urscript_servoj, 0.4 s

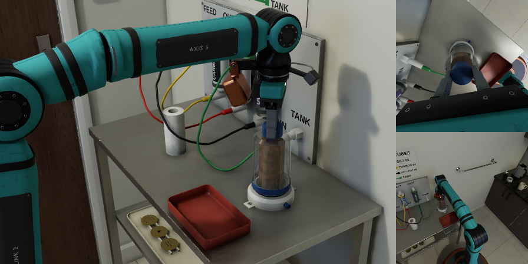R joints -7 2 90 0 88 -139, 673 76 190, 0 -1 -100, -56 -83 1, 45. Camera 182 -844 719, 29 84 -46, 94 -34 -4
servoj([-0.1251, 0.0338, 1.5753, -0.0056, 1.5338, -2.4247])
rq_move(152)

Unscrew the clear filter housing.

servoj([-0.1219, 0.0329, 1.5748, 0.0009, 1.5308, -2.2981])
rq_move(121)
